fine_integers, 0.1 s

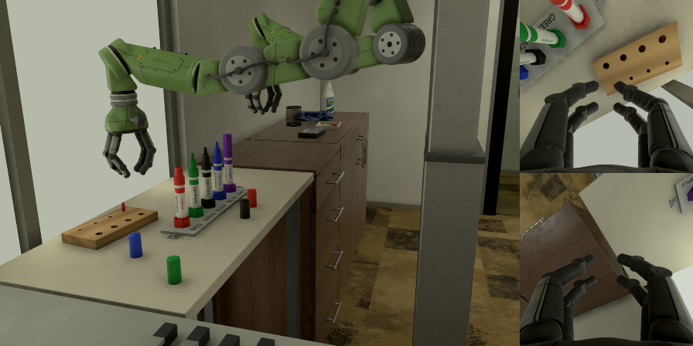R 442 -351 204, 0 0 -100, 50 87 0, 31, tips 19 -24 147, 18 24 146, -18 23 147, -18 -23 146. L 590 194 127, -2 0 -100, 57 82 -1, 22, tips 19 19 147, 18 -19 147, -18 -19 147, -18 19 146. Base. Camera -64 1125 398, 33 -91 -25, -94 -33 -2
44231,-35127,20445,8088,30339,-66,3137,1857,-2381,14685,1842,2356,14647,-1842,2346,14653,-1842,-2316,14647,59000,19412,12687,-9351,-29836,132,2223,1868,1940,14700,1842,-1883,14657,-1842,-1947,14666,-1842,1931,14642,0,0,0

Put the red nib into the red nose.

44218,-35121,20442,8090,30345,-81,3128,1856,-2321,14609,1842,2388,14655,-1842,2318,14664,-1842,-2349,14655,60125,20859,9139,-8423,-30267,-19,2216,1867,1929,14699,1842,-1877,14662,-1842,-1902,14615,-1842,1943,14582,-6,-11,-2
